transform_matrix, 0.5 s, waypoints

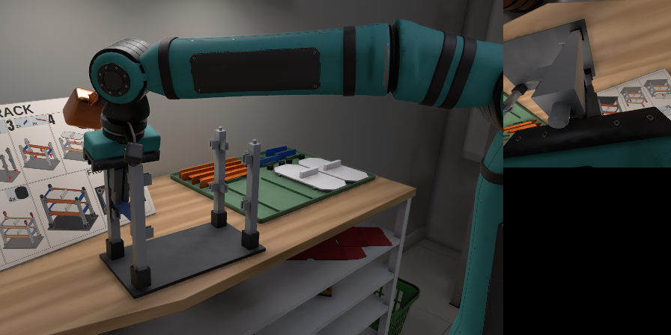R 679 92 146, 21 -12 -97, 50 87 0, 3. Camera 220 653 446, 34 -88 -33, -93 -38 4
matrix: -0.842 0.497 0.211 0.679 0.483 0.868 -0.117 0.092 -0.241 0.003 -0.970 0.146; gripper: 0.003

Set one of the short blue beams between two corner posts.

matrix: -0.840 0.500 0.210 0.679 0.485 0.866 -0.119 0.091 -0.242 0.002 -0.970 0.129; gripper: 0.000
